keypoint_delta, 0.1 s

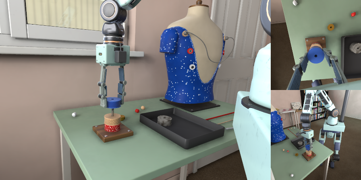R -72 162 599, 0 100 0, 75 0 66, 56. Base. Camera 286, 1 21 98, 100 -4 0

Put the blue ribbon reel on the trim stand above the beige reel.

R500512500507500506493499494 B500500500
